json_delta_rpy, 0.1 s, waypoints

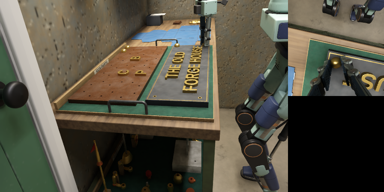R 341 -40 904, 0 0 -100, -47 88 0, 25. Base. Camera 318 1087 1202, 26 -85 -46, -96 -25 -9

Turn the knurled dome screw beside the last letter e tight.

{"arm": {"position": {"x": -0.7, "y": 1.0, "z": 1.0}, "rotation": {"roll": 0.4, "pitch": 0.3, "yaw": -18.5}, "grip": 0.12}, "base": {"forward": 0.0, "left": -0.5, "turn_left": 0.0}}
